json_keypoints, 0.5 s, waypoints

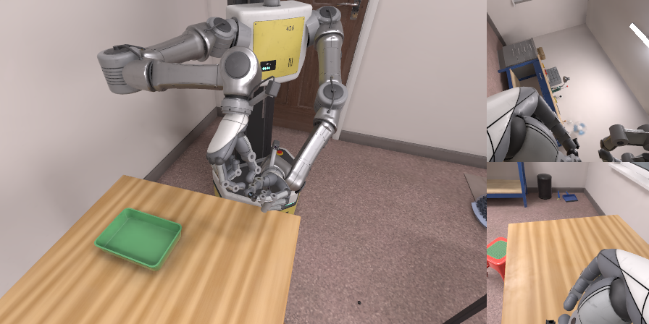R 675 -384 897, 36 29 -89, 26 -94 -20, 0, tips 18 39 122, 19 62 124, 7 47 79, -11 43 71. L 676 -368 855, 25 -89 38, -96 -27 -1, 0, tips 17 -39 134, 18 -61 135, 7 -49 68, -11 -47 60. Camera 1016 -536 1273, -70 30 -64, 40 92 -1
{"right": {"points": [631.1, -418.6, 1003.9, 672.2, -374.9, 899.4, 677.4, -393.8, 895.5], "thumb": [17.8, 39.1, 122.5], "index": [18.7, 62.3, 124.1], "middle": [7.1, 46.7, 78.8], "ring": [-10.7, 43.4, 71.1]}, "left": {"points": [646.0, -260.5, 809.6, 666.0, -370.3, 854.7, 685.3, -364.9, 855.0], "thumb": [16.6, -38.6, 133.8], "index": [17.5, -61.1, 134.6], "middle": [7.3, -48.8, 67.7], "ring": [-10.8, -47.0, 60.3]}}

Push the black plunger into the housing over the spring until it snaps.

{"right": {"points": [705.4, -396.0, 1023.9, 682.1, -374.9, 907.6, 690.3, -393.6, 904.4], "thumb": [17.4, 38.5, 122.7], "index": [18.4, 62.9, 124.3], "middle": [7.0, 46.8, 80.1], "ring": [-10.7, 43.4, 71.4]}, "left": {"points": [646.0, -260.5, 809.6, 665.9, -370.3, 854.8, 685.2, -364.9, 855.0], "thumb": [11.6, -73.7, 116.8], "index": [24.5, -27.2, 115.6], "ring": [-10.8, -46.4, 60.4]}}
